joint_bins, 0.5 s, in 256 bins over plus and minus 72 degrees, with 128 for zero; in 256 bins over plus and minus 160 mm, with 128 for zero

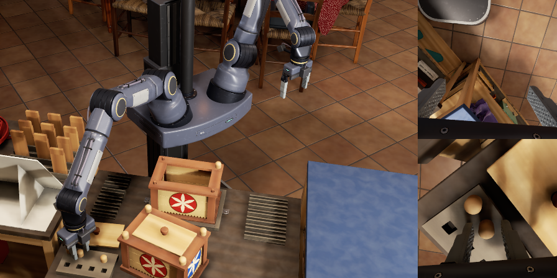R joints 58 54 -6 53 -6 56 -69, 343 -707 35, 0 0 -100, -19 98 0, 36. L joints -6 1 -1 120 -22 63 16, 332 239 282, 0 0 -100, 0 100 0, 110. Torso joints 477. Base. Camera 1396 -1118 1350, -59 52 -62, 63 77 4

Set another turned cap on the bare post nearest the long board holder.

128 126 128 129 128 129 128 0 128 128 128 128 128 128 128 255 128 128 128 128
